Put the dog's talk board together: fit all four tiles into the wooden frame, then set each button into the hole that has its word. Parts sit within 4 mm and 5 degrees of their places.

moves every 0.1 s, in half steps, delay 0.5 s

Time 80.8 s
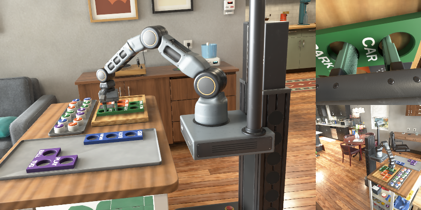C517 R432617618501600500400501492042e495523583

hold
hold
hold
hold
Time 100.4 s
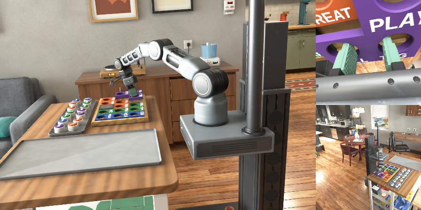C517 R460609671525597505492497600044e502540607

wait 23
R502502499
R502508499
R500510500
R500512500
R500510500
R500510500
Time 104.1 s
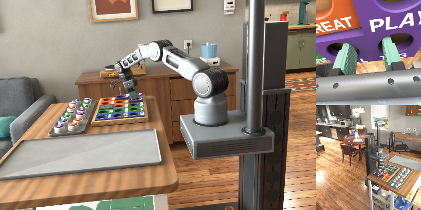C517 R459614670525597505491497600043e501541607

R499506498
R500508500497500504500
R501508502494500507500
R502508504
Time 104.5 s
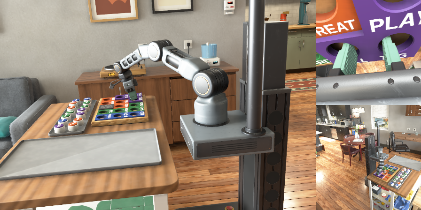C517 R459614670525597505492497600043e501541607

hold
R501500502498500501500
hold
hold
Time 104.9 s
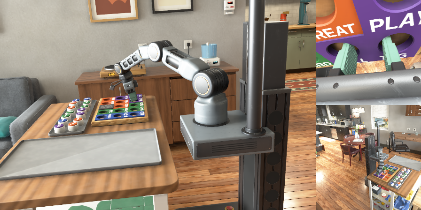C517 R459616670524597504492498600043e501541607

hold
hold
hold
hold
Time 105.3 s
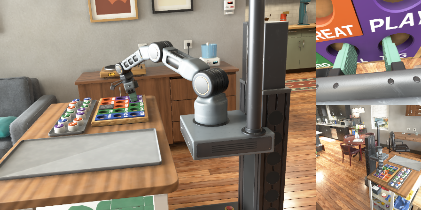C517 R459617670522597502492500600043e501542608

hold
hold
hold
hold
hold
R500500500500500500521
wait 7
R502480499
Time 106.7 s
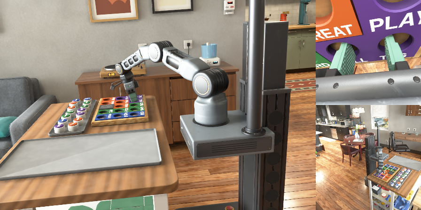C517 R459617670522597502492500600055e501542608

R498460496
R490462487499500503500
R476478472500498504493
R456482448500496509500
R436480424499494516500
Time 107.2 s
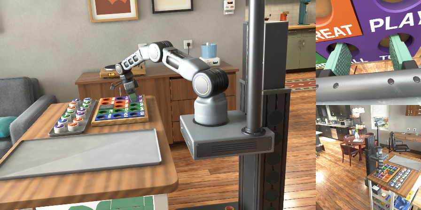C517 R459616670522597502492500600064e501542608

R426488411498492519500
R423498406498492519500
R420502403497492517500
R420500405497492517500
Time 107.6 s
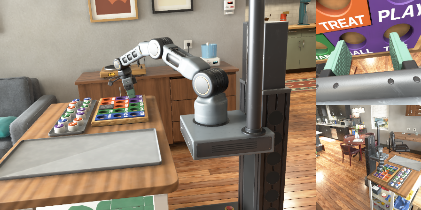C517 R455609666520598502491500600064e502538606

R420500403496492520500
R420498405496494520500
R420498403496494520500
R420498403495492518500
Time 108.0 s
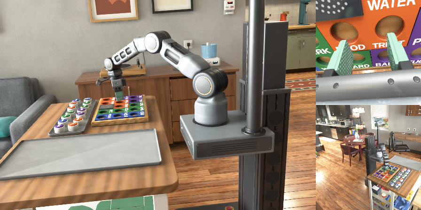C517 R439608646507600502485499599057e499530596

R420496403495492518500
R420496405496492520500
R420498405494492520500
R420496403493492519500
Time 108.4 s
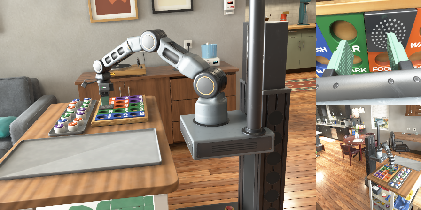C517 R422607626493600499480499598057e494527587

R420498405495492518500
R420498405495492518500
R424500407493494519500
R427502415492494517500
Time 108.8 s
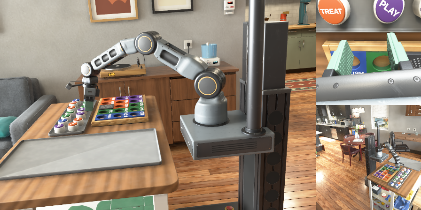C517 R404607605479598495474499597057e489528579

R446504437495494513500
R465504459497496508500
R483500482
hold
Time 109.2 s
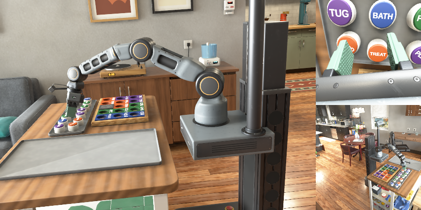C517 R387606584467594490469499595057e483534571

hold
R501500502
hold
hold
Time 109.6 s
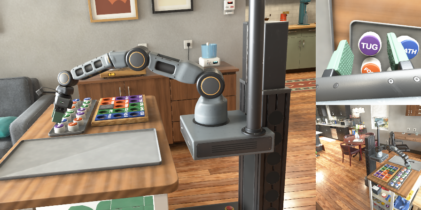C517 R376607571460591486466500594057e478542565

R501500502
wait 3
R501514502501500502500
R501528502
R502532499
R502528499
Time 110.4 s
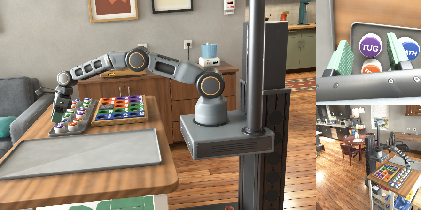C517 R376607571460591486466500594057e478543565

R500520500
R500516500500500500480
R500508500
R500504500
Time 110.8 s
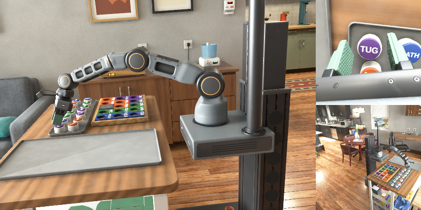C517 R376611572460590486466499594057e478543565

R500502500
hold
hold
hold
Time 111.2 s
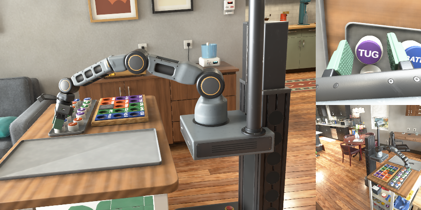C517 R376615572460590486466499594057e477545565

hold
hold
R500484500500500500490
R500470500
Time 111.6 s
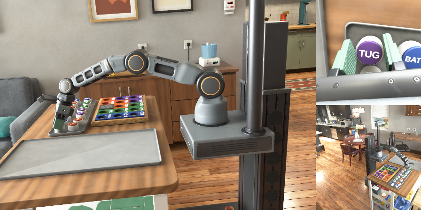C517 R376615571460590486466499594045e477545565

R500458500
R501456502
R510466513
R523482531
R541488560
R560488582
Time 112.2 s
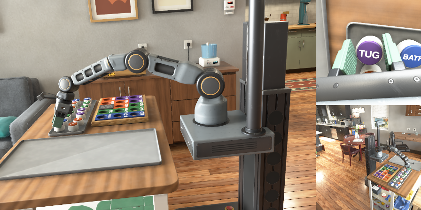C517 R376612571459590486466499594045e477544565

R572490599
R577496603
R575500604499502498500
R575500604
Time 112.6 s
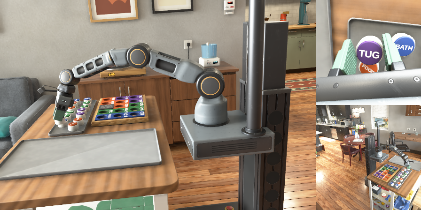C517 R379605575459590486466499594044e480539566

R578500605
R577502603
R576500606
R576500606
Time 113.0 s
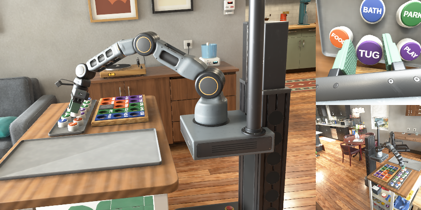C517 R393603595459590486466499594044e488527575

R576500606
R575500604
R576500606
R576500606
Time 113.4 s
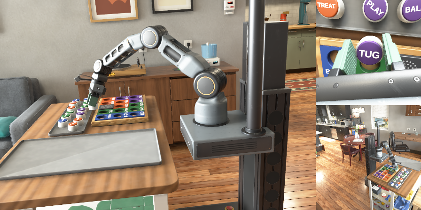C517 R410604617460590486466499594044e497523585

R576500606
R574500602
R573500601
R568498594
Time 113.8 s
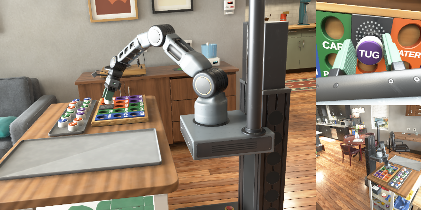C517 R427604640460590486466499594044e504523595

R550498569
R532500545
R514500520
hold
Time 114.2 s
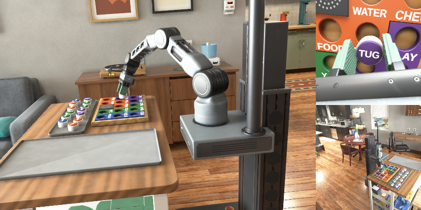C517 R444603663460591486466500594044e511528606

hold
hold
hold
hold
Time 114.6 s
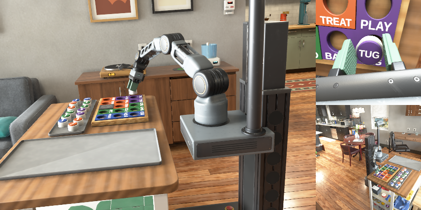C517 R455603679460591486466500594044e515535614

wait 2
R497518499502500499500
R497536499501500497500
R497540499
R499532498
R499520498
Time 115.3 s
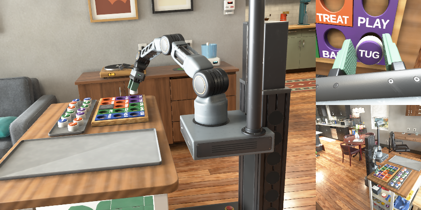C517 R456603679460591486466499594044e515535615

R500514500500500500510
R500506500
R500502500
hold
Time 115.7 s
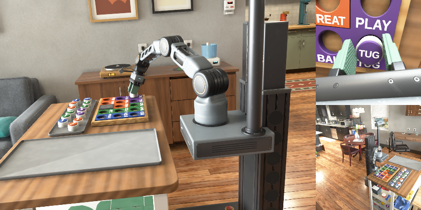C517 R455609679461591487466500594044e514538615

hold
hold
hold
hold
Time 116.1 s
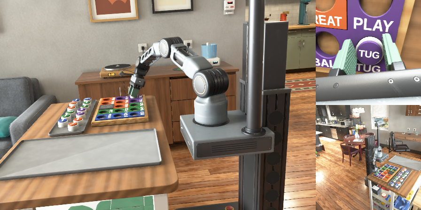C517 R455612679461591487467499594044e514539616

R500480500
R498460496
R491462485
R480478467
R462482436
R444480409
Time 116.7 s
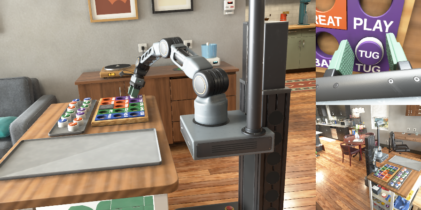C517 R455612679461591487466499594054e514539616

R435486393
R433496390
R433500385
R431500384
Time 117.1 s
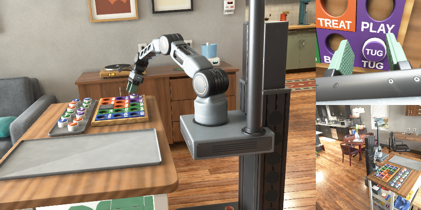C517 R453606676461591487466500594054e514534613

R432500388499498503500
R432500388
R431498384
R431498384
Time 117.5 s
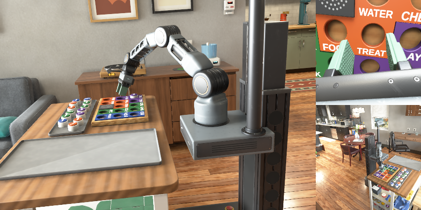C517 R440603654461591487467499594054e509523601

R432500388
R432500386
R432500388
R430500387
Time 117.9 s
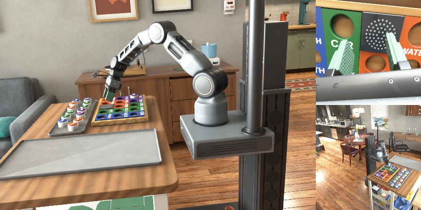C517 R425603629460591486466499594054e504519590

R434510392
R438516401
R456518428
R473514455
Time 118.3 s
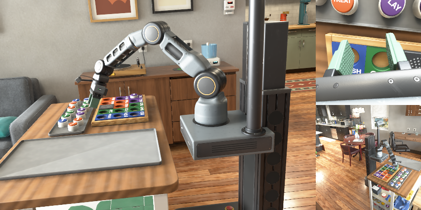C517 R409603605460591486466499594054e497519579

R488506479
R497502493
hold
hold
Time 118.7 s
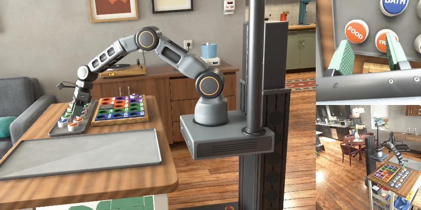C517 R395605581460591486466499594054e489524569

hold
hold
R501500502
hold
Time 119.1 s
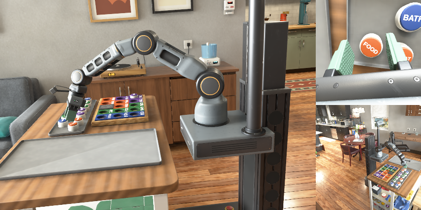C517 R391607575460591486466499594054e487526566

R501500502
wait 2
R500512500
R500526500
R500532500
R500530500
R500522500
R499514498500500500483
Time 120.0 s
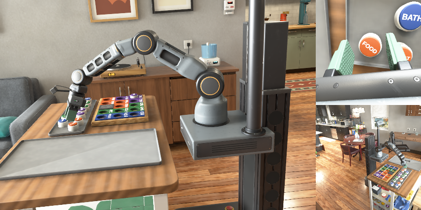C517 R391607575460591486466499594054e487526566

R500508500
R500504500
R500502500
hold
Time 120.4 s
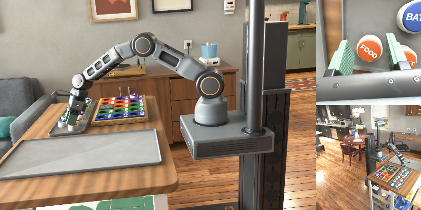C517 R391613575460591486466499594054e485529567

hold
hold
R500502500500500500490
hold
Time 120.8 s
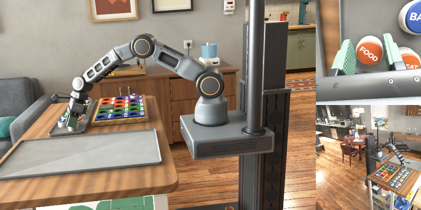C517 R391615575460591486466499594045e485530567

hold
R500486500
R500472500
R500456500
R503454501
R510462513500496500500
R522474529500492500500
R542474558500486500500
R562472581500480500500
